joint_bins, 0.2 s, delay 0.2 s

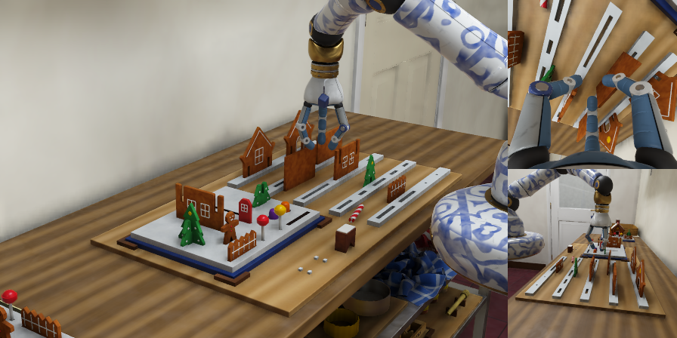R joints -7 51 -62 96 50 65 -46, 465 -270 902, 0 1 -100, 91 -41 -1, 36, tips 0 -26 146, 22 13 146, -23 13 146. Torso joints 514. Camera 314 1274 1397, 18 -92 -34, -98 -20 1

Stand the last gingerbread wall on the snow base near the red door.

145 130 130 123 129 129 115 64 128 128 128 128 128 128 128 128 128 128
